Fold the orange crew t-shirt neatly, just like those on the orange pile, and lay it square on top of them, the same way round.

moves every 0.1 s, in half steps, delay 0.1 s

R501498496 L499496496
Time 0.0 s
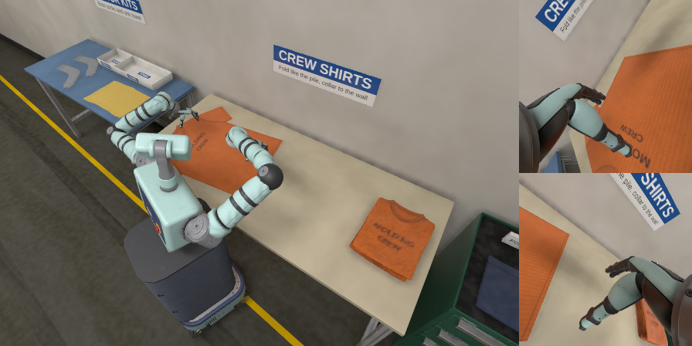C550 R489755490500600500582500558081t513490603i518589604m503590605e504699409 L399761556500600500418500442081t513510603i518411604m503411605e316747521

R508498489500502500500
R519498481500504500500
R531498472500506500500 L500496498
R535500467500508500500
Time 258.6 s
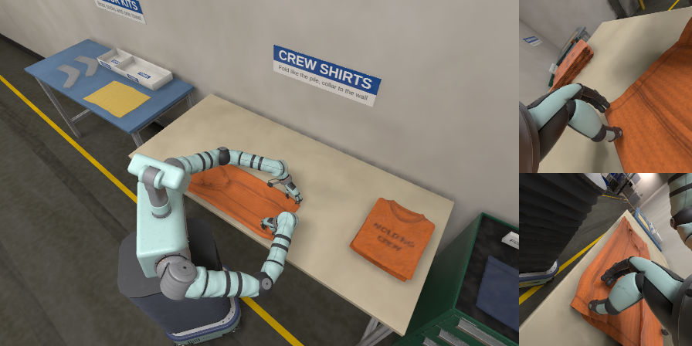C550 R502820425500600500423500564040t513513604i518566605m503565605e493776346 L534820469500600500418500558040t513487605i518434606m503434605e445771503

R499518494 L499516492
R499516494 L499514494
R499512494 L499512496
R499510496 L499510496
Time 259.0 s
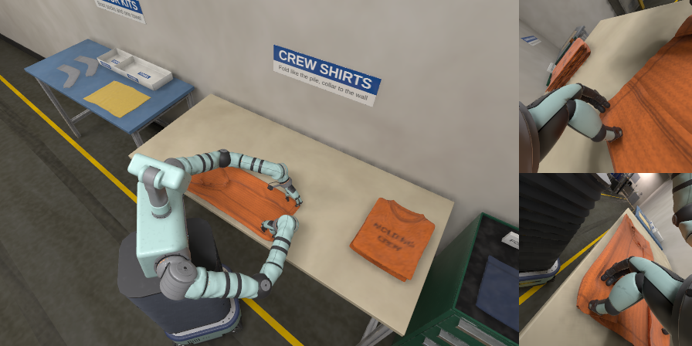C550 R502825424500600500424500565040t513513604i518566605m503565605e492779345 L534824468500600500418500558040t513487605i518434606m503434605e445773501

L499506496500502500500
hold
L500504498500500500500
hold
Rt501503501i500497500m500498501 Lt500496500i501503500m500502500
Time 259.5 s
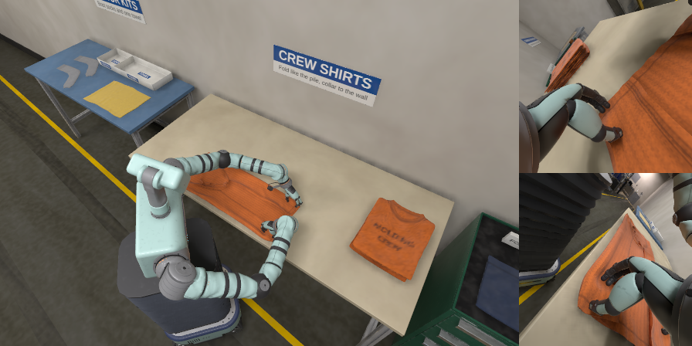C550 R502825424500600500424500565040t512514604i517566605m503565605e492779345 L534825467500600500419500558040t513488605i517435605m503435605e446774501

R498504500t501506500i500495500m500496500 L496504501t500494500i500505500m500505500
R496504501m500495500 L493504503i500505500
R494506501t501506500i500495500m500495500 L493504503t500495500i500505500m500505500
R491504503i500495500m500495500 L493504503t500495500i500505500m500505500
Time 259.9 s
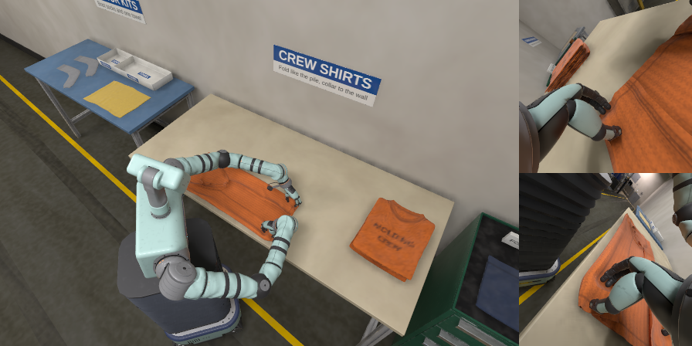C550 R502825424500600500424500565034t512516605i517563605m503562605e492779345 L533825468500600500419500558032t513484605i518439605m503439605e445774501

R491504503i500494500m500495500 L491504503t500495500i500505500m500505500
R493506503t501506500i500494500m500495500 L491504505t500495500i500505500m500505500
R493504503i500494500m500495500 L493504505t500494500i500506500m500505500
R493504503t501501500i500494500m500495500 L493504503t500495500i500506500m500505500
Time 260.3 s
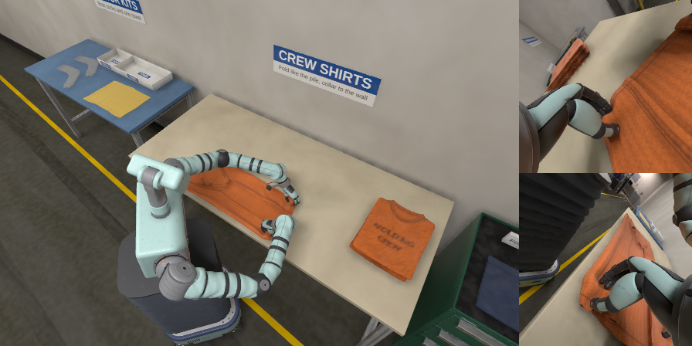C550 R501825425500600500424500565026t512518605i517557606m503556605e492779346 L532825469500600500419501558022t512479605i518444606m503445605e444774502

R493504503i500493499m500495500 L493504505t500495500i500506500m500505500
R493504503i500493499m500495500 L491504505t500494500i500506500m500505500
R493504503i500494500m500495500 L491504505t500494500i500507500m500505500
R493504503i500495500m500495500 L493504505t500494500i500507500m500505500
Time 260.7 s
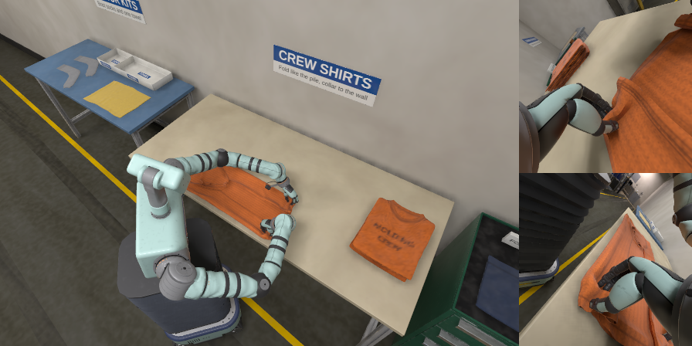C550 R500825426500600500424500565022t512515605i517550605m503550605e491780346 L531825469501600500419501558012t512474605i518449606m503450605e443774503

R493504503i500495500m500495500 L491504503t500493499i500508499m500505500
R493504503i500494500m500495500 L491504503t500492499i500506499m500506500
Ri500494499m500495500 Lt501492499i500503498m500506499
Ri500494499m500495500 Lt501497499i500502499m500507499
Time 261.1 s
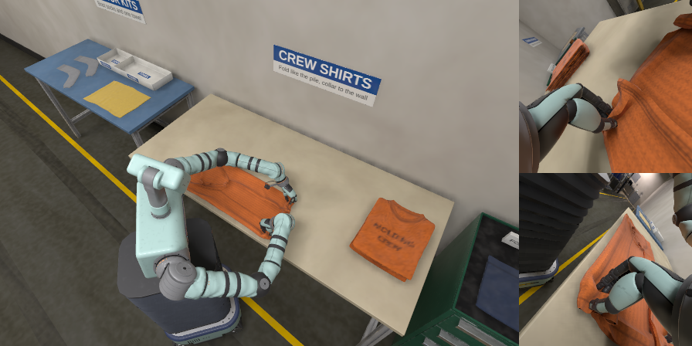C550 R499825427500600500424500565018t512514605i517544606m503545606e491780347 L530825470501600500419501558004t512471605i518453607m503455606e442774504

Ri500495498m500494499 Lt501496499i500503499m500504499
Rt501511498i500497499m500498499 Lt502484495i499512496m501505497
Rt502524495i499491496m501495497 Lt503473488i498519492m501508494
Rt503534489i498485492m501492495 Lt505465482i498523488m501511493
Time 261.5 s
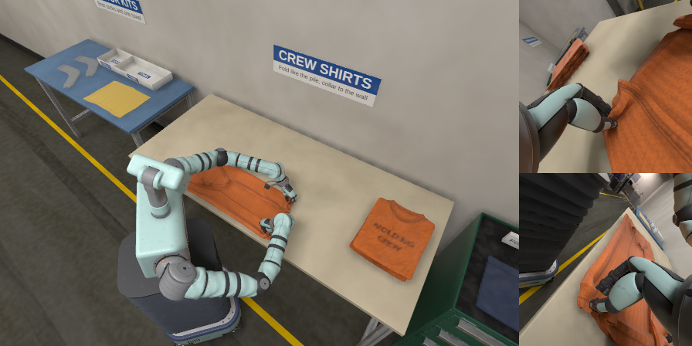C550 R499825427500600500424500565010t512517605i517539604m503540605e491780347 L530825470500600500419501558002t512470605i518455606m503456606e442774504

Rt503532488i498483491m501491495
Ri498484491 Li497522489
Rt503528488i498483490m501492496 Lt504468483
Rt504529487i497482489m502491496
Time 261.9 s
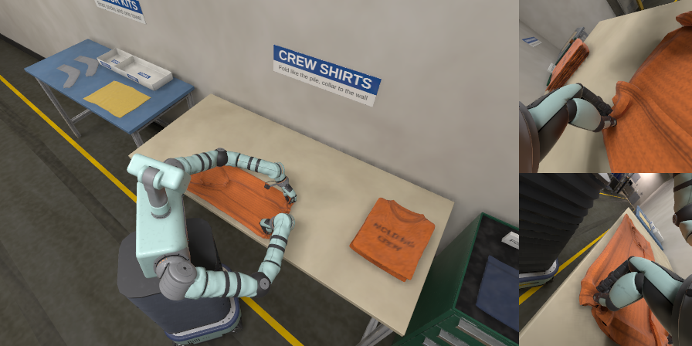C550 R499825427500600500424500565000t513526604i517537604m503537603e491780347 L530825470500600500419501558000t513468605i518456606m505456606e442774504

Rt504530487
R498498498 L496500501
R498490498 L496492501
R498484500502500500500t503530486 L498486502502500502500
R496482499 L496480499
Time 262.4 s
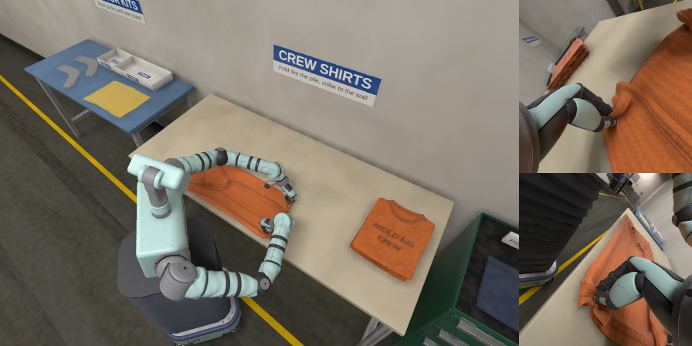C550 R499824427500600500424500565000t513527604i518537604m503537605e491780347 L530824471500600500419500558000t513469605i518456606m505456606e442774505

R494478499502500502500 L494478499
R494476499 L494476499502500502500
R494474501502500502500 L494474501
R491472503 L491472505502500502500
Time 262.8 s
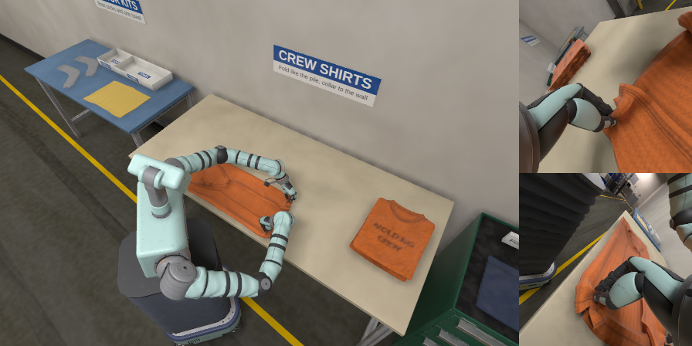C550 R498820427499600501424498565000t513527604i518537604m503537605e492778346 L529820471498600501419498558000t513469605i518456606m505456606e442772506

R489470504502500502500 L489470504502500502500t504468483
R487468506502500502500 L487466506502500502500
R485466508502502502500 L485464508502500502500
R482464509502500502500 L483462507502500502500
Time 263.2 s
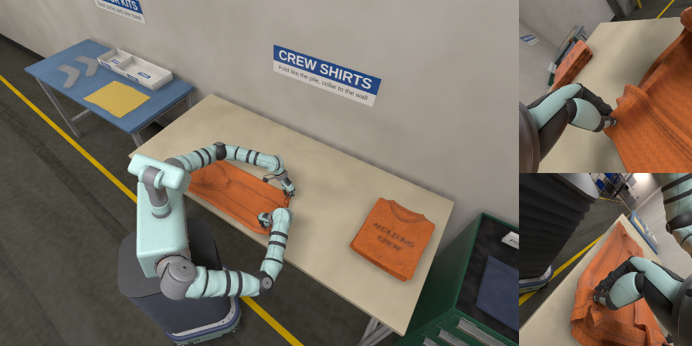C550 R496813429497600502424496565000t513527604i518537604m503537605e494776346 L527813473497600502419496558000t513468605i518456606m506455606e441768509

R487472506502500502500 L487470506
R494486501 L493484503
hold
hold
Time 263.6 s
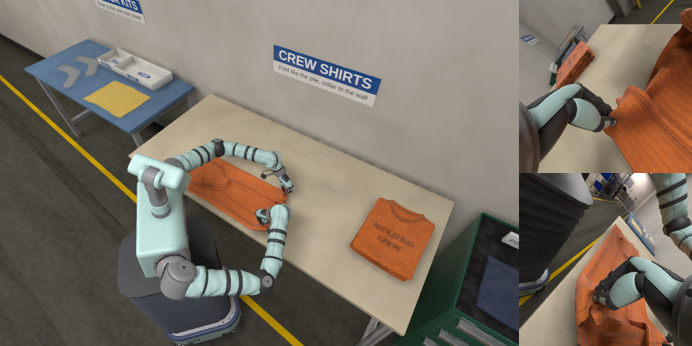C550 R494809430496600503424495565000t513527604i518537604m503537605e495774347 L525809474496600503419495558000t513468605i518456606m506455606e439765511

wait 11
R498496498
hold
R498498498 L498498498
R503504496 L501504496
R505510493 L505510493
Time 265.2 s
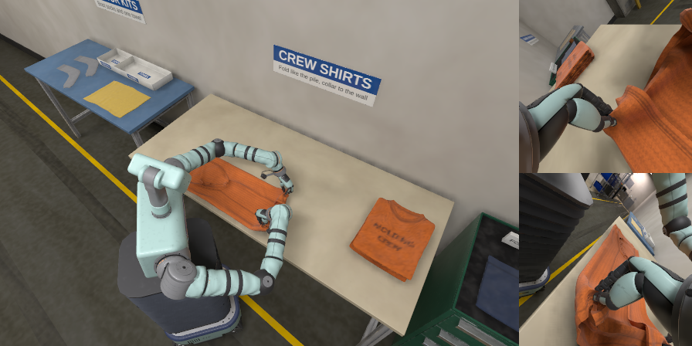C550 R494809430496600503424495565000t513527604i518537604m503537605e495774347 L525809474496600503419495558000t513468605i518456606m506455606e439765511

R507516491500500498500 L507514491
R510520489498500498500 L509518491500500498500
R510524489498500498500 L509524491
R509526491498500498500 L509526491498500498500
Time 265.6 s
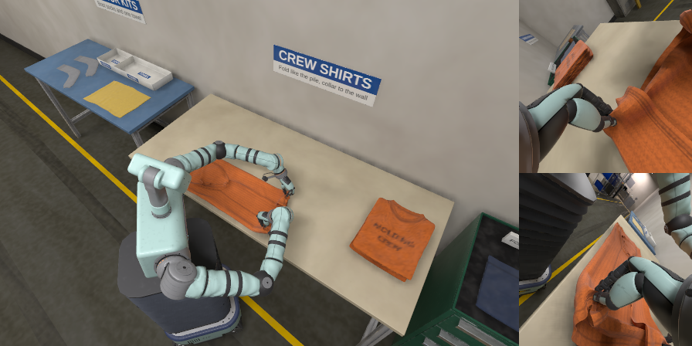C550 R496813429497600503424496565000t513527604i518537604m503537605e494775346 L527813473496600503419496558000t513468605i518456606m506455606e441767509

R507528491498500498500 L507526491
R505528491498500498500 L505526491499500496500
R505526493499500496500 L505526493499500496500
R503522494 L503522494498500498500
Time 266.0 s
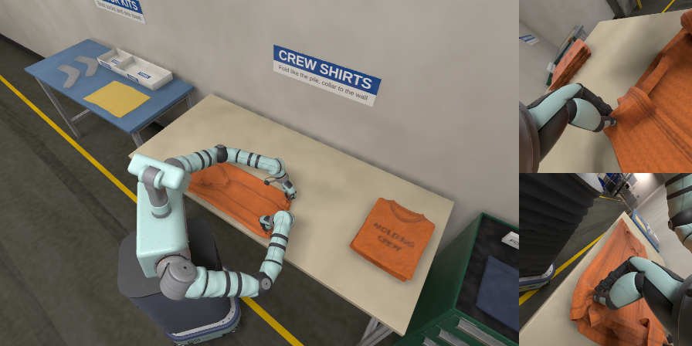C550 R498820427498600501424498565000t513527604i518537604m503537605e493778346 L529819471498600501419498558000t513468605i518456606m506455606e442771506

R501518496498500498500 L503516494498500498500
R500514498 L503512494
L500506498500500498500
hold
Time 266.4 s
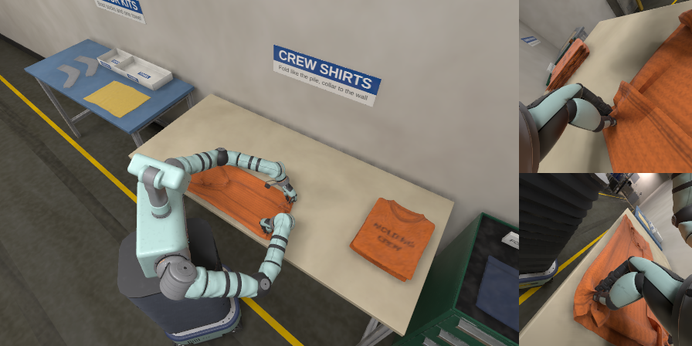C550 R499824427500600500424500565000t513527604i518538604m503537605e491780346 L530824470500600500419500558000t513468605i518456606m506455606e442774504

hold
Rt503530487
R503500494t503525490i498487493m501496497
R505500493t501507498i500509502m500513502
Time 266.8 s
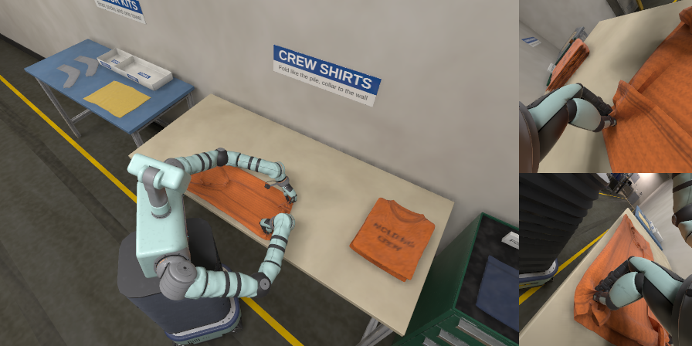C550 R499825426500600500424500565000t513527604i518538604m503537605e491780346 L530824470500600500419500558000t513468605i518456606m506455606e442774504

R505498493t500486501i501528503m500531503
R505498493t499478501i500530501m500530502
R505500495t499474500i499528498m500524498
R503500494t500482499i499521496m500519496
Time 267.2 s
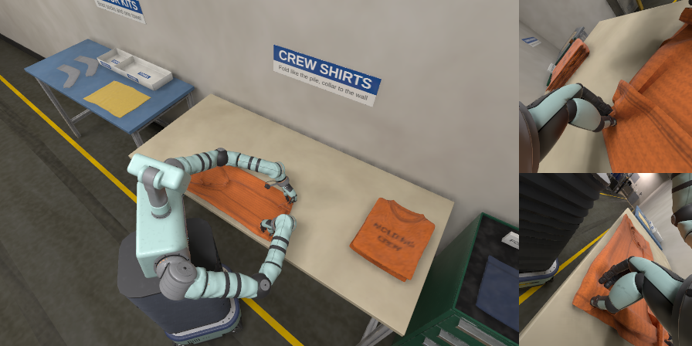C550 R500824425500600500424500565035t513515605i518562607m503563607e492779346 L530824470500600500419500558000t513468605i518456606m506455606e442774504

R503500494502500502500t500494499i499515496m500514496
R505498495t500501500m500510498
R505498495i500499501m500500501
R503496494i501493502m500494502
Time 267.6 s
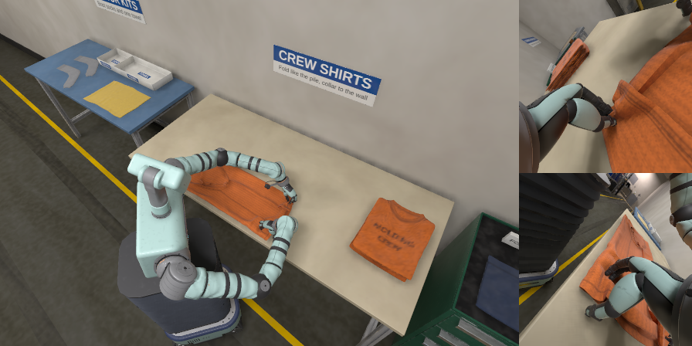C550 R502825424499600501424498565062t513505604i517580602m503579603e492780345 L530824470500600500419500558000t513468605i518456606m506455606e442774504

R503496494i501492502m500493502
R505498495502500500500i501495501
R505498495i500497501m500497501
R505498495
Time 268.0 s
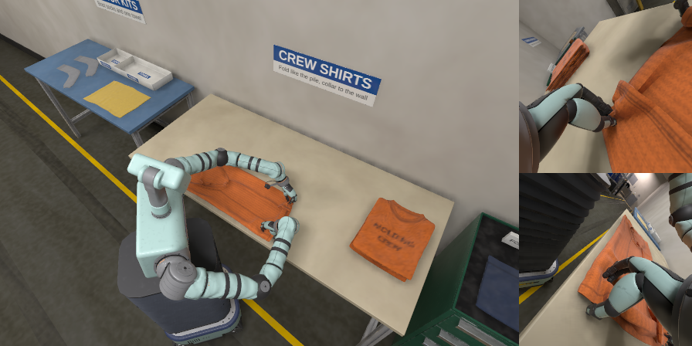C550 R503825423498600502424497565053t513507604i518573605m503572605e492780344 L530824470500600500419500558000t513468605i518456606m506455606e442774504

R505498493500500502500
R505496493502500502500
R505488495
R503480494502500502500
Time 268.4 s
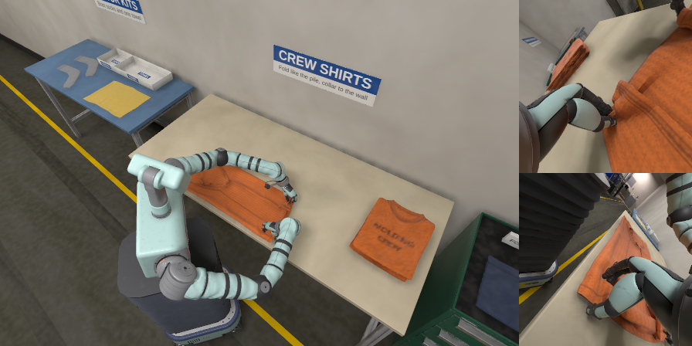C550 R504825422497600503424496565052t513507604i518571605m504571605e492779344 L530824470500600500419500558000t513468605i518456606m506455606e442774504

R501476494503500505500
R503476494m500501500
R503476494504500503500
R503478494503500505500
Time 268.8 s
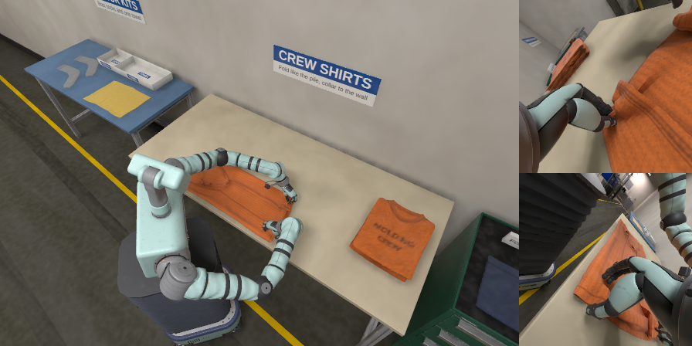C550 R505820421495600505424493565052t513507604i518571605m504571605e493778343 L530824470500600500419500558000t513468605i518456606m506455606e442774504

R501486496
hold
hold
hold
R496504497
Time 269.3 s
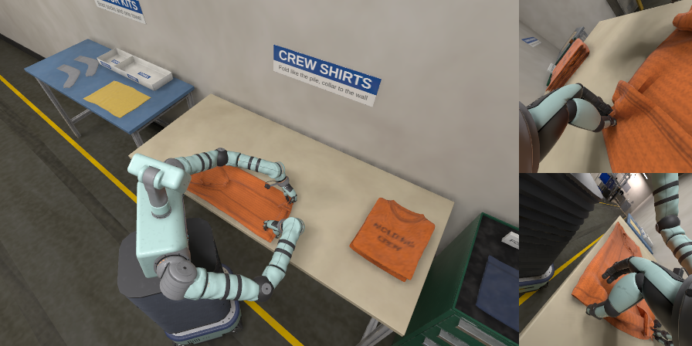C550 R505818421493600506424491565052t513507604i518571605m503572605e493777342 L530824470500600500419500558000t513468605i518456606m506455606e442774504

R496510497
R497516495
R495520493
R493520493
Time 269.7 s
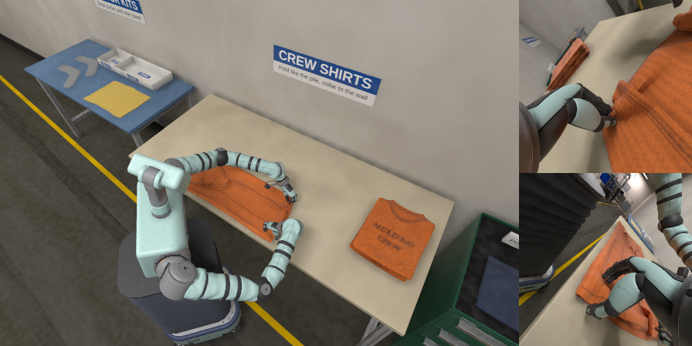C550 R505821420493600506424491565052t513507604i518571605m503572605e493778342 L530824470500600500419500558000t513468605i518456606m506455606e442774504

R495520495
R495518495
R497512495
R499506496
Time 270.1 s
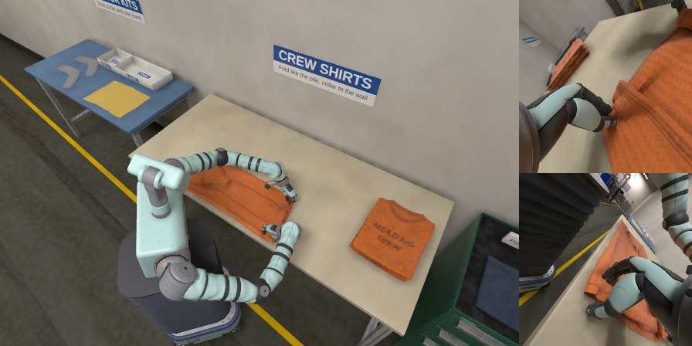C550 R504825420493600506424491565052t512507604i518571605m503572605e491781341 L530824470500600500419500558000t513468605i518456606m506455606e442774504

hold
Ri500501500
hold
R498506498t501504500i500497500m500497500
R494506499t501506500i500495500m500495500
R492506501i500495500m500495500
